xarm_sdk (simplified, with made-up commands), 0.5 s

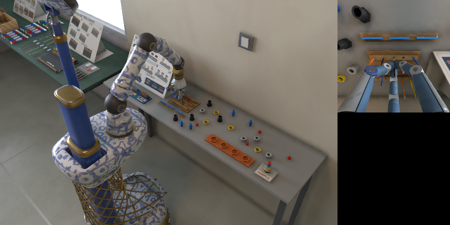R 510 -11 851, 0 0 -100, 51 86 0, 0, tips 0 -6 146, 7 3 146, -7 4 146. Base. Camera -623 -1099 2099, 52 55 -66, 70 -72 -4
arm.set_servo_cartesian([509.6, -11.2, 851.2, -179.9, -0.1, 149.5])
arm.set_gripper_position(0)
arm.move_thumb(0.0, -5.9, 145.9)
arm.move_index(6.6, 3.3, 145.9)
arm.move_middle(-7.0, 3.6, 146.1)
base.move(0.0, 0.0, 0.0)

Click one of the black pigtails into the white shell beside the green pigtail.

arm.set_servo_cartesian([502.5, 22.1, 929.0, -179.7, -0.3, 151.5])
arm.move_thumb(0.0, 1.0, 142.1)
arm.move_index(-3.5, -2.4, 139.4)
arm.move_middle(3.7, -1.6, 140.0)
